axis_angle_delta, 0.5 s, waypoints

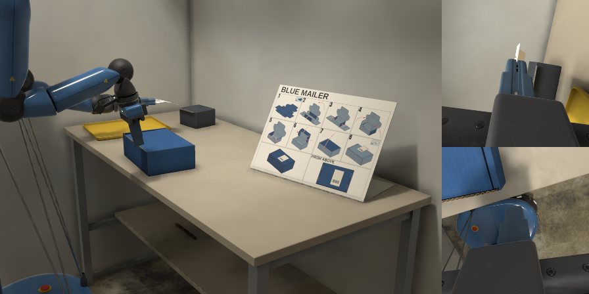R 371 -205 127, 19 0 -98, 0 -100 0, 0. L 577 254 146, 97 -26 0, 0 0 -100, 0. Base. Camera -79 -1679 574, 43 86 -29, 90 -45 0

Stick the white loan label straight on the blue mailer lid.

right position: 0.0 0.0 0.0
left position: 0.0 0.0 0.0; gripper: 0.0
base: -6.3 -6.4 1.2
